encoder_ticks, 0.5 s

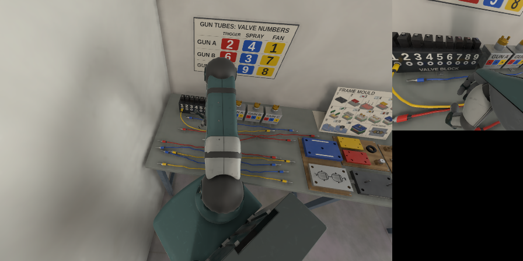R joints 38 61 109 -22 52, 499 -294 79, 37 31 -87, 19 -95 -26, 12, tips 17 28 106, 17 66 108, 6 43 74. Torso joints 832. Base. Head -37 55. Camera -2 130 953, 46 -34 -82, -60 -80 0
2477,2743,3291,1799,2643,12,17,28,106,17,66,108,6,43,74,832,0,0,2048,1632,2674

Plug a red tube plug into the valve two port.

2574,2772,3391,1606,2269,13,17,27,106,17,66,108,6,44,74,832,0,0,2048,1632,2674
